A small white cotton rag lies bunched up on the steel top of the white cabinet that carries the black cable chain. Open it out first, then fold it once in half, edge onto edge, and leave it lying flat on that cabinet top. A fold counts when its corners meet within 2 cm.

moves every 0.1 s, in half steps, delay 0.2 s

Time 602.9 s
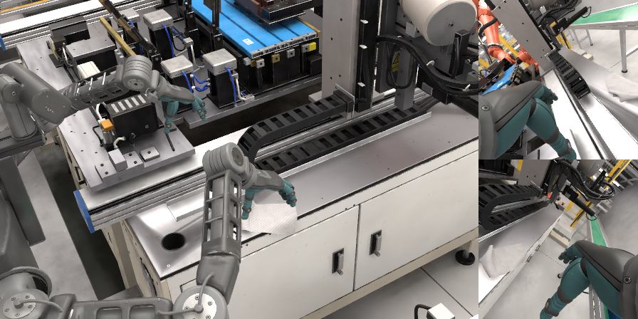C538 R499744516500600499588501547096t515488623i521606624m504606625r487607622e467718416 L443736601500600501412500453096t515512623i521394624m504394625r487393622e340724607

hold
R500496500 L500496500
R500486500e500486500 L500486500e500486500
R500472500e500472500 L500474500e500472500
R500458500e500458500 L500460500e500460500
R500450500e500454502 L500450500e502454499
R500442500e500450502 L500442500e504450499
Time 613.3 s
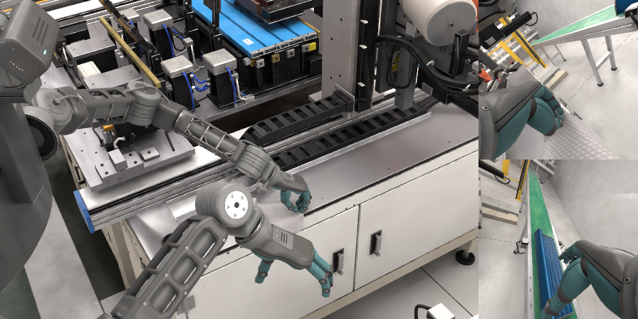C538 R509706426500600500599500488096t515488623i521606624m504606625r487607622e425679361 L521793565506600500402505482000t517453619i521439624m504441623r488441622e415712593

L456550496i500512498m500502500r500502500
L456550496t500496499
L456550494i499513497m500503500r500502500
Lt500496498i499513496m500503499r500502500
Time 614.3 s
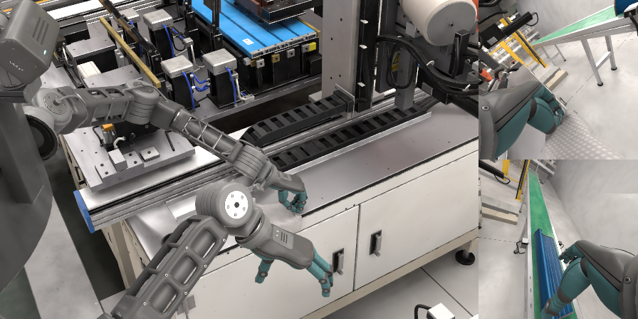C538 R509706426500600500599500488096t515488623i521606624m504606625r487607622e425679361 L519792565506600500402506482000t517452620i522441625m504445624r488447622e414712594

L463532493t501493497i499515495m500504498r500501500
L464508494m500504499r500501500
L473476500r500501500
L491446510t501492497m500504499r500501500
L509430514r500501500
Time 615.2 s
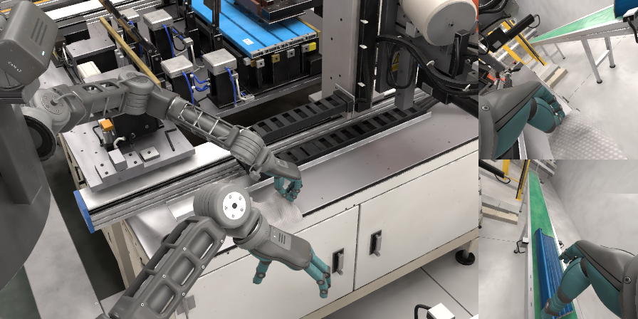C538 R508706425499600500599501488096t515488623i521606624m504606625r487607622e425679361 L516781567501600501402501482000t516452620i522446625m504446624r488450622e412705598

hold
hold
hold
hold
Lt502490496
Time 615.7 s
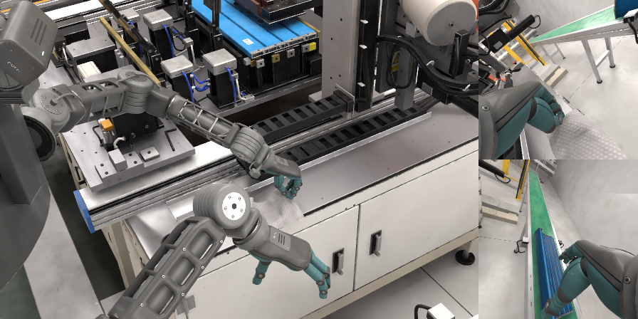C538 R508706425499600500599501488096t515488623i521606624m504606625r487607622e425679361 L516780567500600501402501482000t516452621i521446625m504447624r488450622e412705598

L500502500
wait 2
L500502500
Lr500501500
hold
L505490503t502491496
L514468511t501492496m500504498e507482504
L528440523500498500500t501492497i499511496
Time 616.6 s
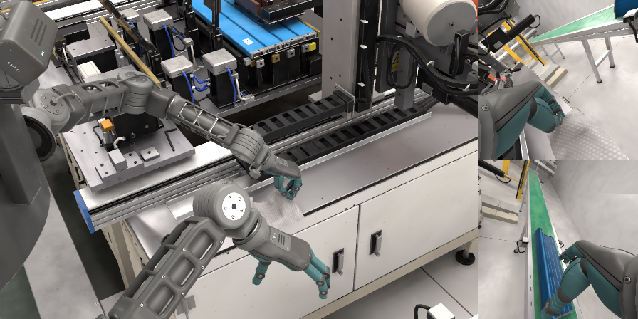C538 R508706425499600499599501488096t515488623i521606624m504606625r487607622e425679361 L516780567500600501402501482000t516452621i521446625m504447625r488451622e412705598

L538422531500494500500t501493497
L542412539500490498500
L546408541501482496500
L549406546501478494500
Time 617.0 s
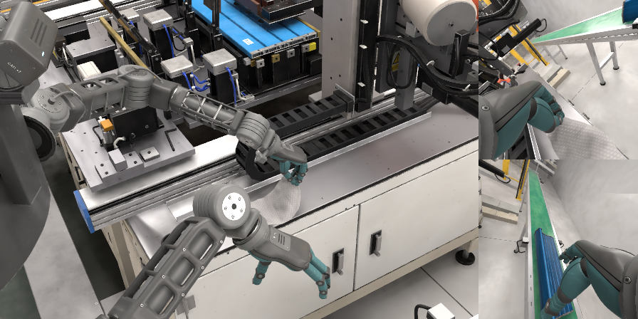C538 R508706425499600500599501488096t515488623i521606624m504606625r487607622e425679361 L522766573501600501402501479000t515452621i521446626m504447624r488451622e414701599

L551404547501476494500
L551408547501474496500
L553412547501474496500
L559428549503478497500
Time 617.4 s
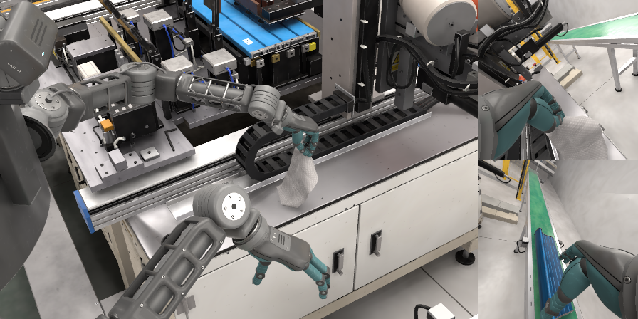C538 R508706425499600499599501488096t515488623i521606624m504606625r487607622e425679361 L532747582504600502407504463000t515452621i521446626m504447624r488451622e419698596

L570454551503486497500
L575484546
L573506540
L549522526
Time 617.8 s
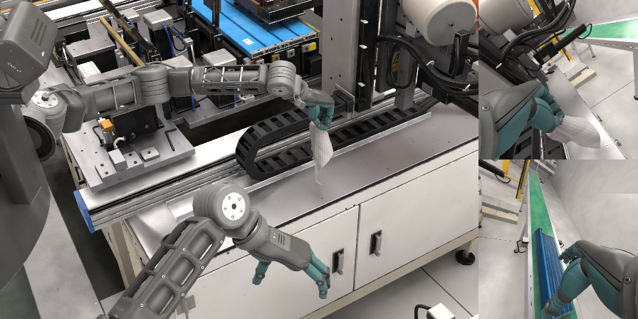C538 R508706425499600499599501488096t515488623i521606624m504606625r487607622e425679361 L545737592505600503412506454000t515452621i521446626m504447624r488451622e430696587

L514538509
L477548493e476516523
L441552478e441516558
L418548464e426516571
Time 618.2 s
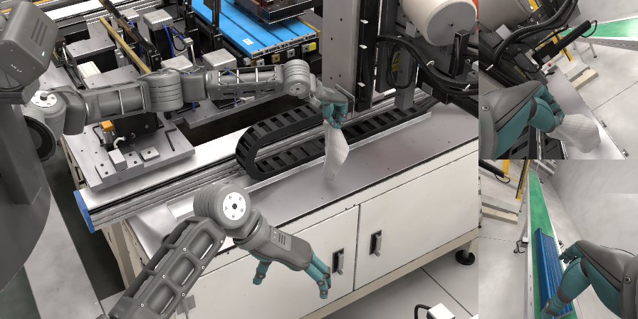C538 R508706425499600499599501488096t515488623i521606624m504606625r487607622e425679361 L550743595506600503412506454000t515452621i521446626m504447624r488451622e434697582

L405548457e418512569
L404552455e425504558
L407560458
L415570460
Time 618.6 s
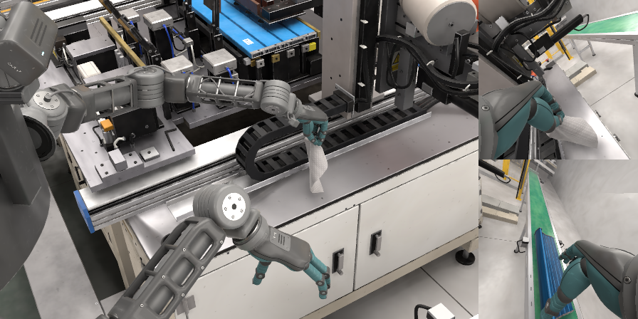C538 R508706425499600500599501488096t515488623i521606624m504606625r487607622e425679361 L530754586506600504412507454000t515452621i521446626m504447624r488451622e419699596

L422580463
L426586466
L428588467
L430584467
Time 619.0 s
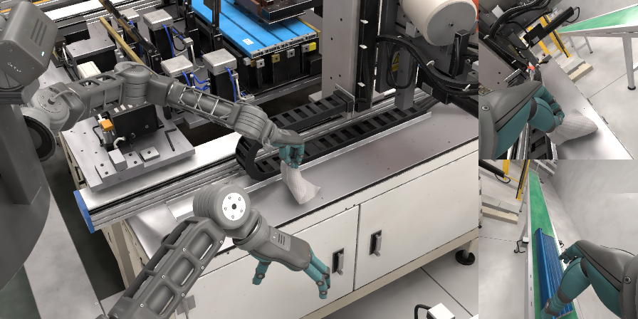C538 R508706425499600500599501488096t515488623i521606624m504606625r487607622e425679361 L516768580506600504412507453000t515452621i521446626m504447624r488451622e410700601

L431574470500500498500
L433560470501500494500
L434548468504500491500
L437540471506500491500
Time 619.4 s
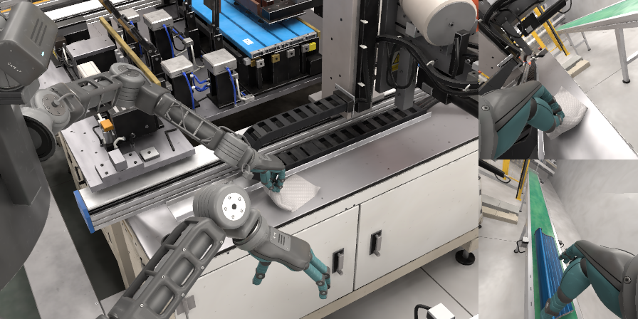C538 R508706425499600500599501488096t515488623i521606624m504606625r487607622e425679361 L503783574508600504412509453000t515452621i521446626m504447624r488451622e404703603

L442532474506500491500
L457524480504500493500t501495498i500510496m500503499r500499500
L476514488t501501501i500505498m500500499r500496500
Lt500510503i500497500m500495501r500490500
